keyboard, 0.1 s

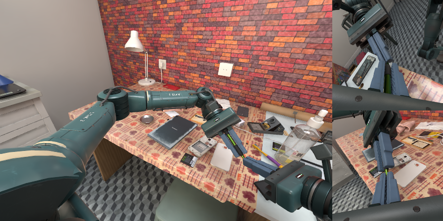R 228 313 251, -40 36 84, 90 0 43, 1. L 213 305 283, 39 45 -80, -73 69 3, 12. Base. Head 35 30. Camera 454, 0 51 86, 100 0 0

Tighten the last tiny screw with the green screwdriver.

R> x1 L> z16
